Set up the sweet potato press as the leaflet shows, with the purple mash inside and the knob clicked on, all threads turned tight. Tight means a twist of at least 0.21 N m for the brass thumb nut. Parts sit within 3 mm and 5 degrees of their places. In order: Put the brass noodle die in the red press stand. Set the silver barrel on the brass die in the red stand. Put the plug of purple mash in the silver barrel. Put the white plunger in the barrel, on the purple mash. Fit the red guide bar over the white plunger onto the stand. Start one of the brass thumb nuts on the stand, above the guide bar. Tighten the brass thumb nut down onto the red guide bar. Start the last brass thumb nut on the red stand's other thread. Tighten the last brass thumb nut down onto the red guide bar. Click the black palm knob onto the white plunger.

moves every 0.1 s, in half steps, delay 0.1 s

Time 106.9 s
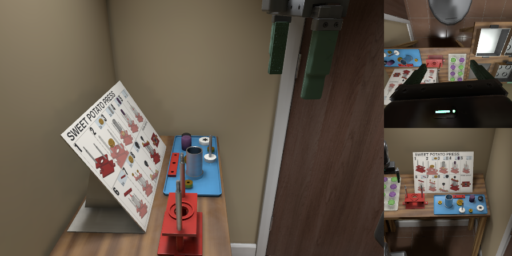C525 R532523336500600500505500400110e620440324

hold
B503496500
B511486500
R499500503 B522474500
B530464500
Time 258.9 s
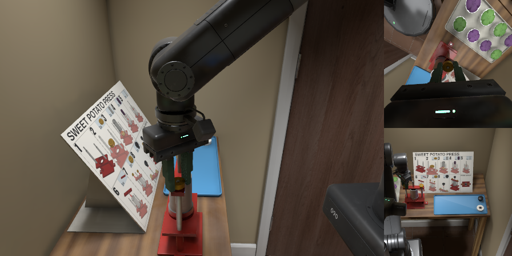C525 R492578353500600500414500450027e555453342

R503500501500624500500
R503500501500624500500
R504500499500622500500
R504498499500622500500
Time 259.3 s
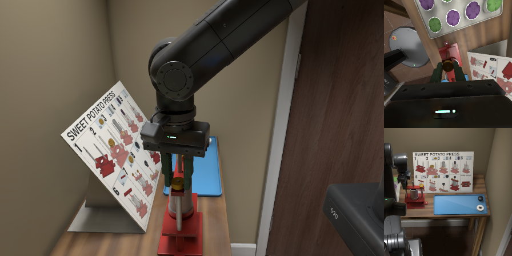C525 R492578353500600500407500536028e555453342

R504498499500620500500
R504498501500606500500
R502500499500584500500
R502500499500550500500
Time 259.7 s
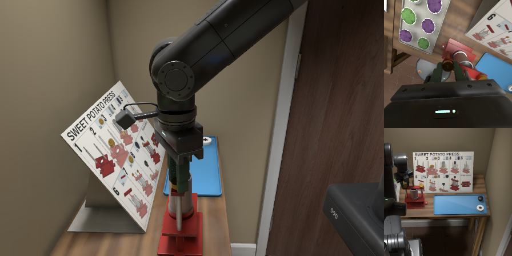C525 R492578353500600500461500592028e555453342

hold
R502498499500504500500
hold
hold
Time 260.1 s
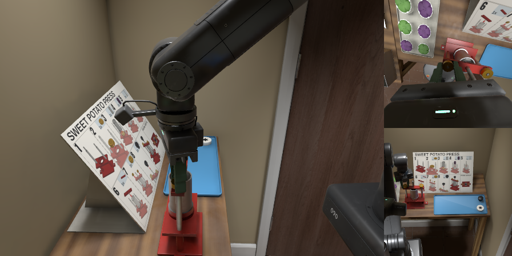C525 R492578353500600500475500597027e555453342

R502498499500500500510
R502498499500500500507
hold
hold
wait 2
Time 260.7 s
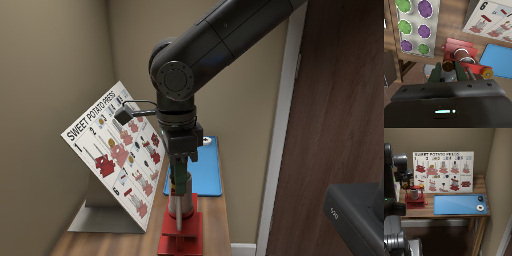C525 R492578353500600500475500597034e555453342

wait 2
R503472501
R503444503
R505416513500498500500
R501406529500494500500
R501422559500488500500
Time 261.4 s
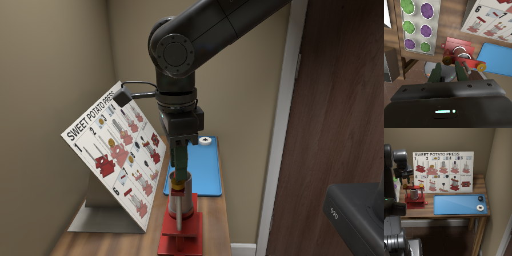C525 R492568354500600500474500597034e562450343

R502454588500484500518
R502490605500480500500
R503518609500480500500
R503536609500480500500
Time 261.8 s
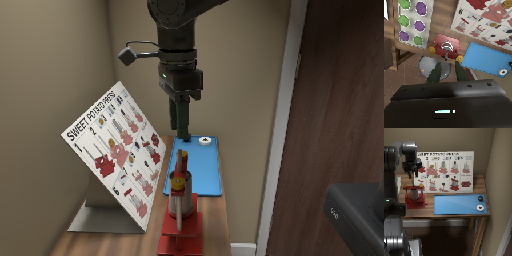C525 R492557371500600500464500593034e566448349

R502544607502478499500
R502546605502478499500
R503546602503480501500
R503548602501480502500
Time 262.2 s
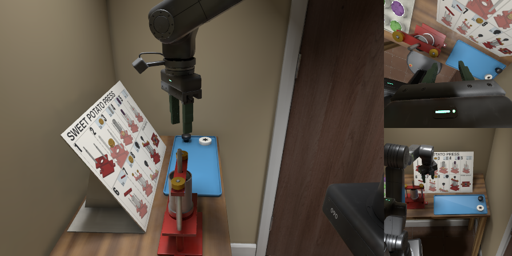C525 R492566394500600500449501586052e558453359

R503548602500480500500
R503548602502480499500
R503546602503480501500
R505546602501480502500
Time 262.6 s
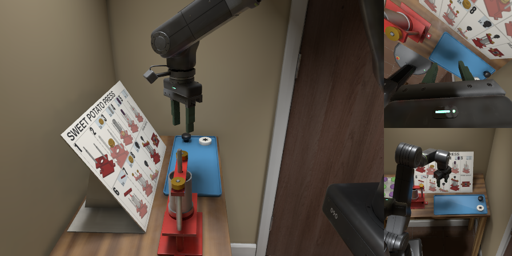C525 R493577416500600499437501578052e550460372

R505546602500480500500
R503546602502480499500
R502546601503480501500
R502546601501480502500
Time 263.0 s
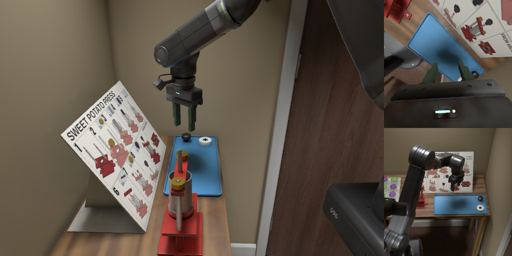C525 R493587438500600499426501568052e543471386

R503546602500480500500
R503548602502480499500
R502548601503480501500
R502546601501480502500
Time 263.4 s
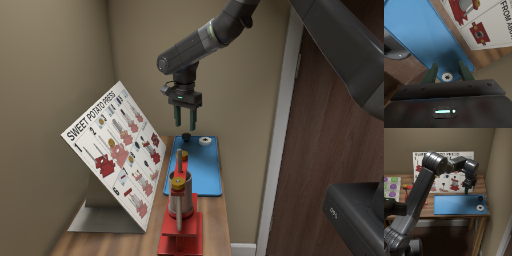C525 R493598461501600499417501556052e540485401

R503544596500482500500
R503544571502486499500
R503538541503492501500
R501522516
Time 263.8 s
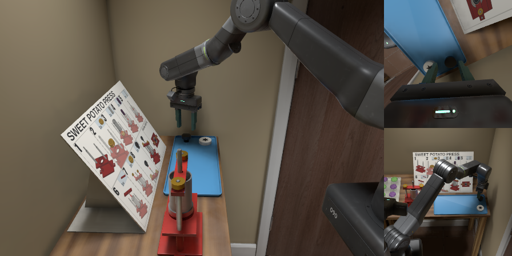C525 R493608480501600499411501545052e538502414

hold
hold
hold
hold
hold
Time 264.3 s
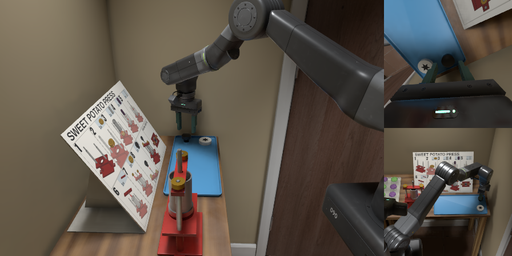C525 R493611482500600500410500544052e537505416

R501496496
hold
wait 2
R501516497
R501534497
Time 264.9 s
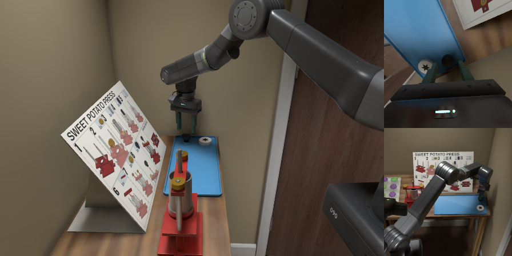C525 R493611482500600500410500544052e537504415

R502542499
R502536499
R503522497
R501506497
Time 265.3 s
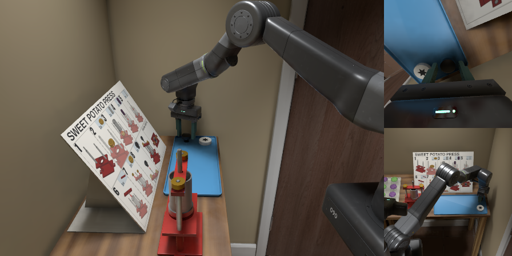C525 R493619482500600500410500544052e536509417

hold
R502498499500500500460
R502498499500500500460
R502498499500500500460
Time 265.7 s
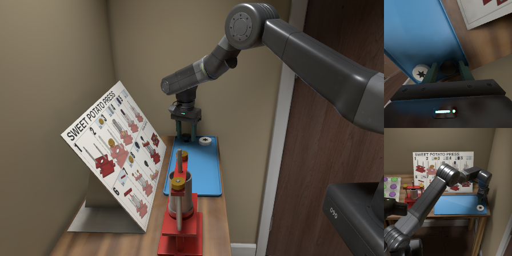C525 R493620482500600500410500544052e536510417

R501498497500500500460
R503498497500500500490
R503498497500500500490
R502498499500500500490
hold
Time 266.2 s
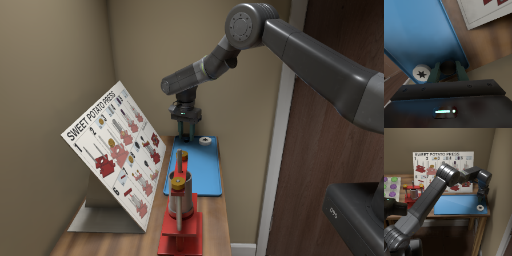C525 R493620482500600500410500544036e536510417

hold
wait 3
R503486478
R502472455500504500500
R500454430501506502500
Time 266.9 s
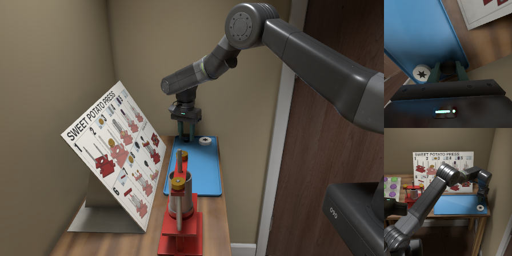C525 R494619481500600500410500544036e536509416

R500446413500508500500
R500440407500508500500
R499442405500508500500
R499442405500508500500
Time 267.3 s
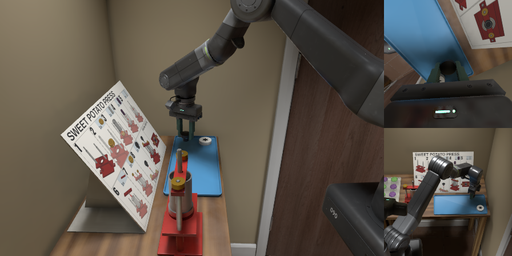C525 R493609464500600500412500548036e537492406

R501442404499508498500
R501442404497508499500
R502444406498508501500
R500442407500510500500
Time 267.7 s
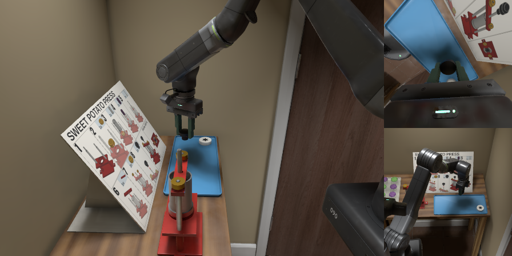C525 R493597444500600500415500553036e540477392

R499442405500510500500
R499442405500508500500
R501444404498508501500
R501442404497508499500
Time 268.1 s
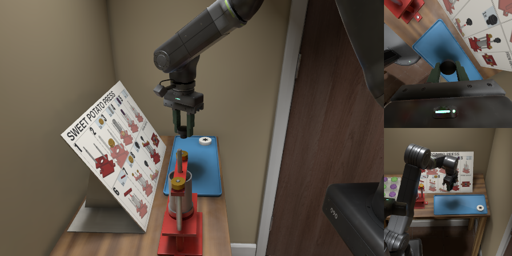C525 R493585424500600501419499559036e545465378

R499442405499508498500
R499444405500508500500
R502444406500508500500
R502442406498508501500
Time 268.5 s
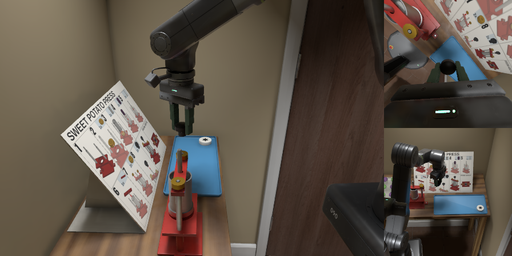C525 R492573404500600500423500564036e553457365

R500442407498508501500
R499444405500508500500
R502444406500510500500
R501446411500508500500
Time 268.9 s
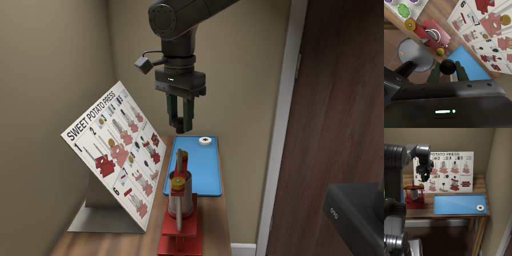C525 R492561384500600500427500568036e562450354

R501454422498506501500
R502476442498506501500
R501498466
R501506485
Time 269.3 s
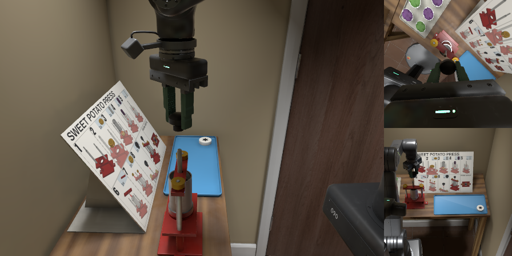C525 R492553368500600500431500572036e569447347

hold
hold
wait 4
R503500501
hold
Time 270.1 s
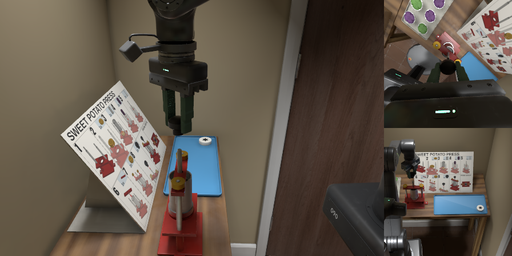C525 R492554366500600500431500573036e569447347

hold
hold
R502518499
R502536499
R502540499
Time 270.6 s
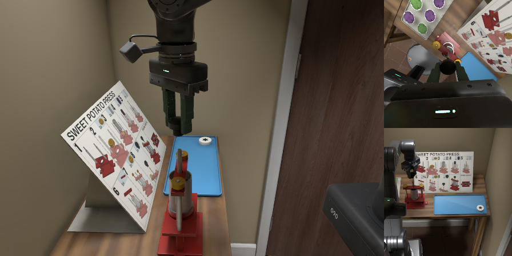C525 R492555366500600500431500573036e568447347

R503530501
R504522501
R504516499
R502508499
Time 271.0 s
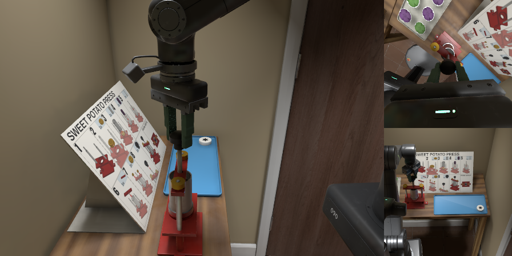C525 R492562367500600500431500573036e564449347

hold
hold
R502498499
R502502499
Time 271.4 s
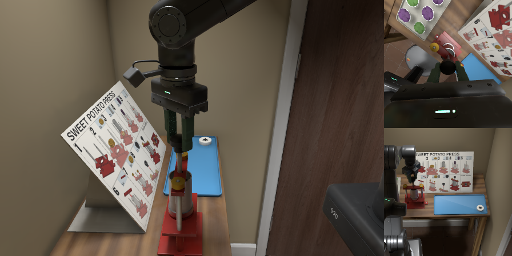C525 R492564367500600500431500573036e564449347

R502526499
R502544499
R502510499
R502484499
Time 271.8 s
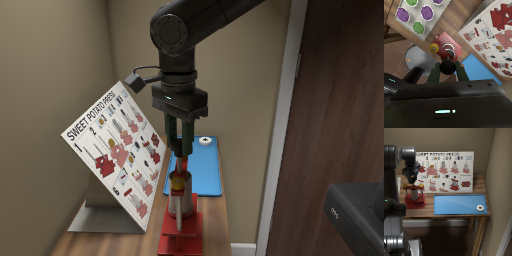C525 R492566366499600500431500573036e562450347

R502474499
R502472499
hold
hold
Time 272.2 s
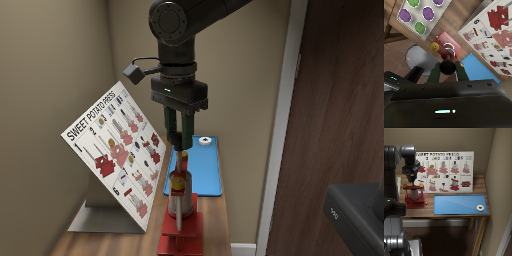C525 R492562366500600500431500573036e564449347

hold
R502508499
R502516499
R502518499
R502514499
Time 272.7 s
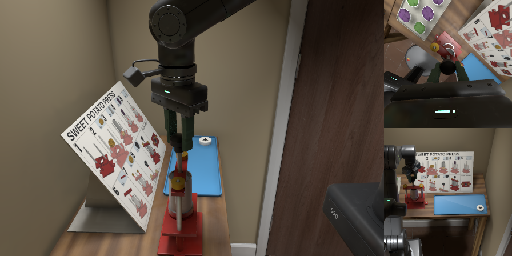C525 R492564366500600500431500573036e563449347

hold
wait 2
R502500499500500500514
hold
hold
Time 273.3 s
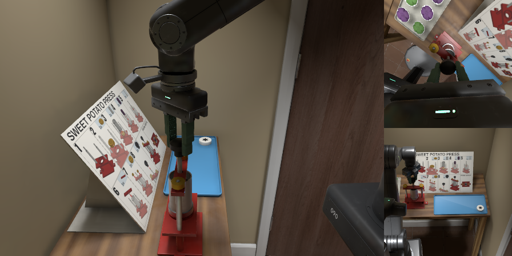C525 R492566366500600500431500573036e562450347

hold
hold
hold
R503488501
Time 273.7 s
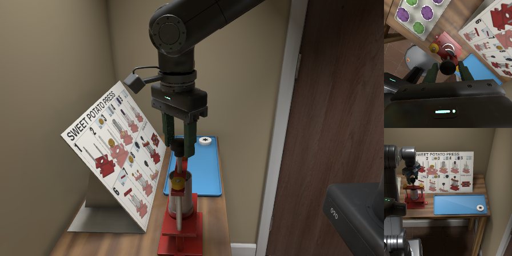C525 R492566366500600500431500573050e562450347

R503468501
R502444499500500500530
R502426499
R502418499
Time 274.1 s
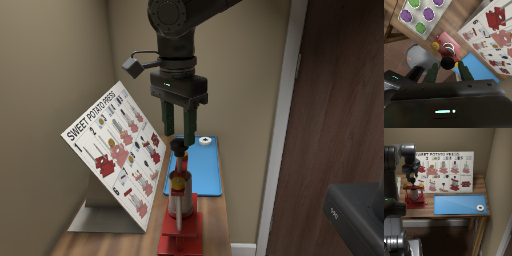C525 R492558366500600500431500573050e566448347

R502414499
R502424499
R502442499
R502464499
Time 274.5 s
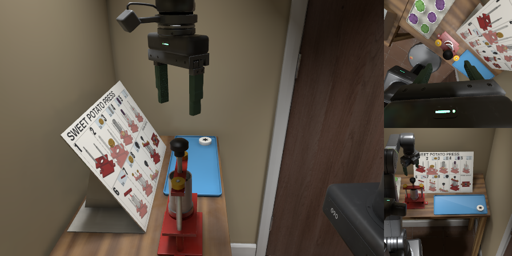C525 R492541366500600500431500573080e574445347

hold
hold
hold
hold
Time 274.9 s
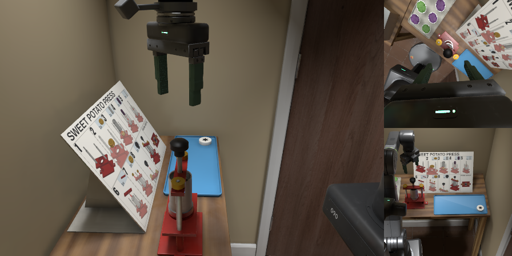C525 R492538366500600500431500573080e576445347

hold
hold
hold
hold
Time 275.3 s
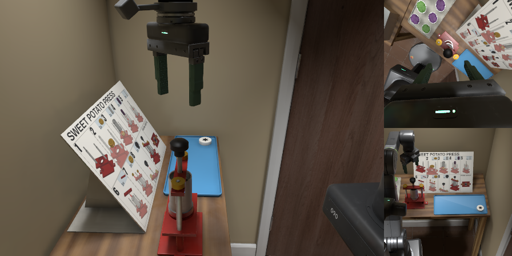C525 R492538366500600500431500573080e576445347

hold
hold
hold
hold
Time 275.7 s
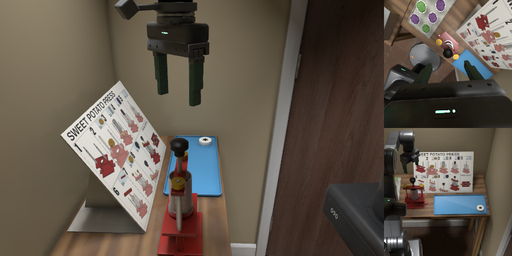C525 R492538366500600500431500573080e576445347

done
